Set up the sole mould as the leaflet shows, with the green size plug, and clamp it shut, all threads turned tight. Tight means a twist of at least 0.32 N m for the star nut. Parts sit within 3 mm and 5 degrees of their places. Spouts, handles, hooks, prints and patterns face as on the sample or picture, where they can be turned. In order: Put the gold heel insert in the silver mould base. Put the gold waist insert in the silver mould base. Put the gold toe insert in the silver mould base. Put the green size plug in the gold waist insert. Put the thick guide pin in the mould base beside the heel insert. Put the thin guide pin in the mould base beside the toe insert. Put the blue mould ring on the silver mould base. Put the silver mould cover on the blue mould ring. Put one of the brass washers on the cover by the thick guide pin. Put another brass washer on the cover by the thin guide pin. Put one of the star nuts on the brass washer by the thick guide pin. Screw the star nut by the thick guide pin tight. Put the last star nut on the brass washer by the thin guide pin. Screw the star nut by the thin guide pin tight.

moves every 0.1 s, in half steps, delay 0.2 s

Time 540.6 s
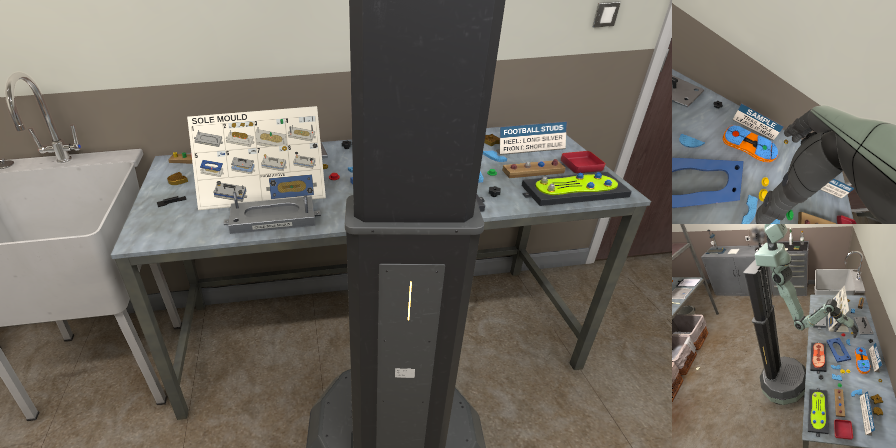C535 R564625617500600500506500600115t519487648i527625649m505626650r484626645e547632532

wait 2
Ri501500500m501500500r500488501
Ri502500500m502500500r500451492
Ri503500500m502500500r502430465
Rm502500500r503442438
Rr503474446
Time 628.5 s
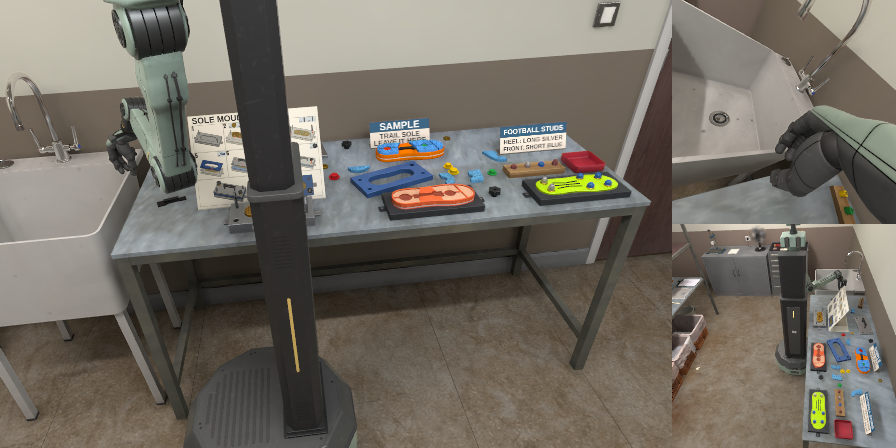C535 R315686610502600503420499559026t520534649i531579650m508579650r487548580e386644523

R531504568500536500500
R531506568500536500500
R528506569500536500500
R529506567500538500500
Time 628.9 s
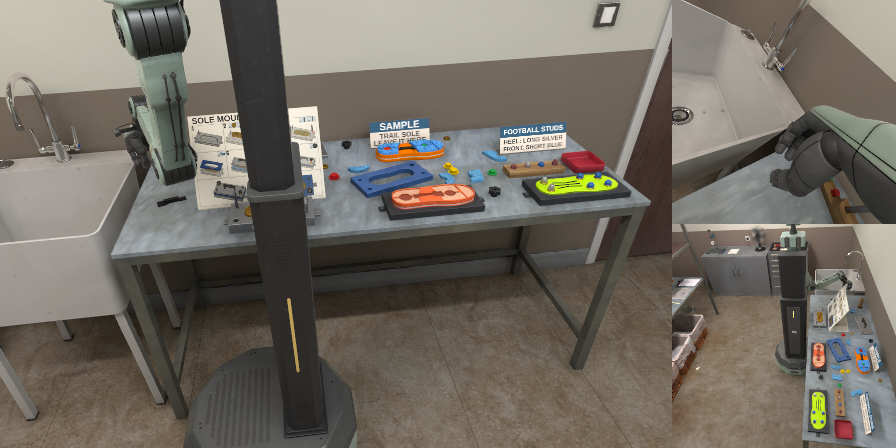C535 R322687625502600501439500579026t520534649i531579650m508579650r487548580e385642529

R531504568502538500500
R531504568502536500500
R529506567502536500500
R528506569500536500500
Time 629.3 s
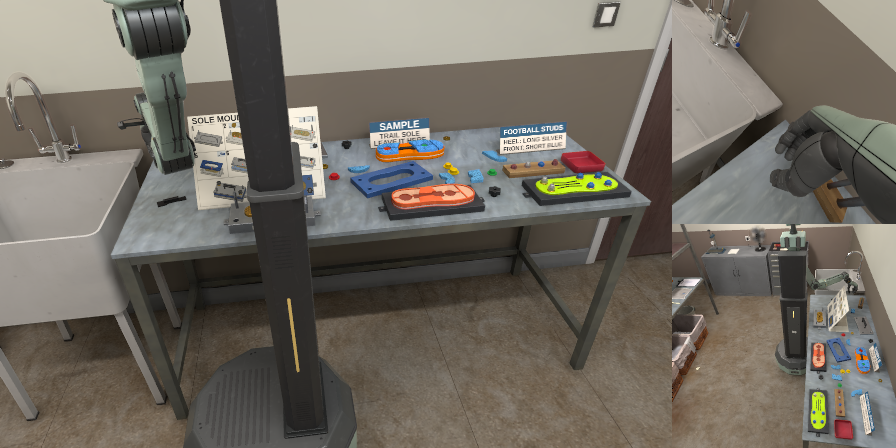C535 R328688640501600500464500593026t520534649i531579650m508579650r487548580e383637537

R530506570500536500500
R530504570502536500500
R529506565502536500500
R526508561500534500500
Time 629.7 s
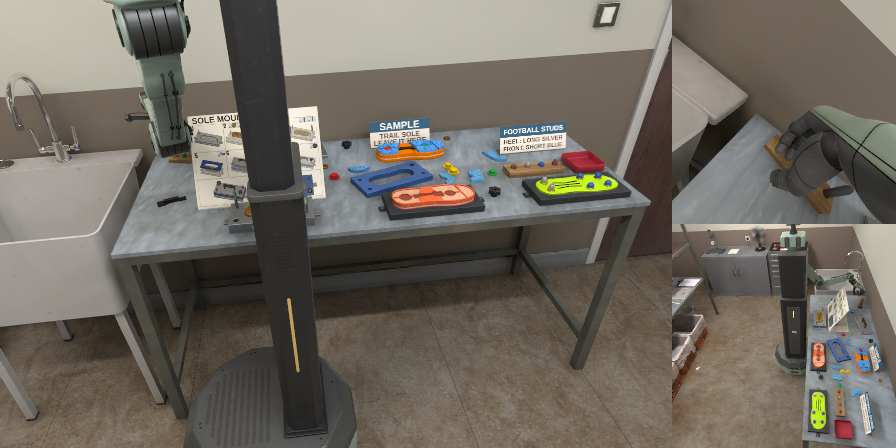C535 R335690656500600500491500600026t520534649i531579650m508579650r487548580e379629549

R522508552502528500500
R513512535502520500500
R506516518500510500500
R503510507500504498500
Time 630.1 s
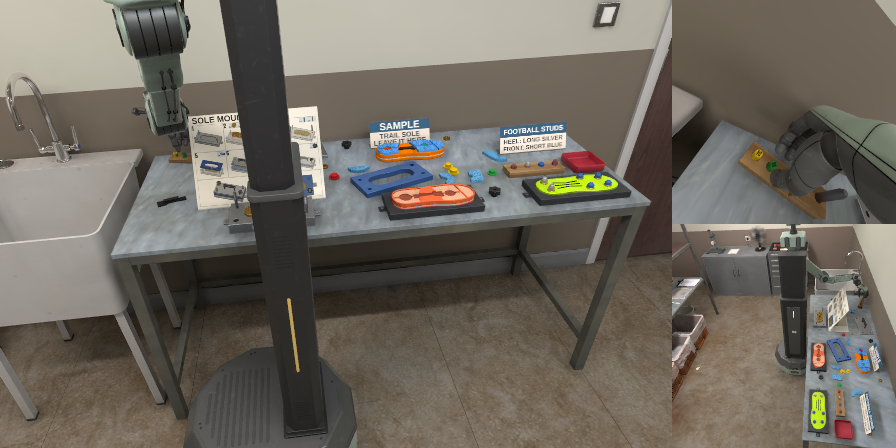C535 R340692667500600500512500599026t520534649i531579650m508579650r487548580e376618559

hold
R498500498
hold
hold
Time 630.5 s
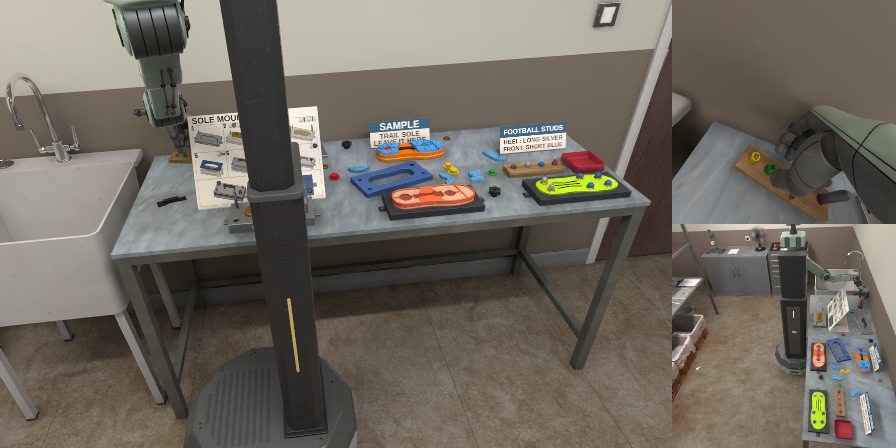C535 R341693668500600500514500599026t520534649i531579650m508579650r487548580e375616561

hold
R500506500
R498514498
R498522498
R498528498
